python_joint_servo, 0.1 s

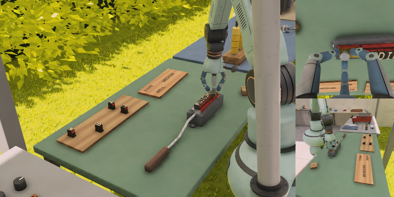R joints 45 26 117 9 31 -108, 289 -311 82, 0 -2 -100, 56 83 -2, 31, tips 0 -24 146, 21 12 147, -20 12 147. Torso joints 283. Base. Camera -230 879 745, 52 -71 -48, -82 -56 -5
arm.servo_j([0.782, 0.454, 2.050, 0.150, 0.542, -1.888])
arm.gripper.move(0.031)
arm.move_thumb(0.000, -0.024, 0.146)
arm.move_index(0.021, 0.012, 0.147)
arm.move_middle(-0.020, 0.012, 0.147)
torso.move(0.283)
base.move(0.000, 0.000, 0.000)

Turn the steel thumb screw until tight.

arm.servo_j([0.784, 0.456, 2.047, 0.152, 0.546, -2.345])
arm.move_index(0.020, 0.011, 0.147)
arm.move_middle(-0.021, 0.012, 0.147)
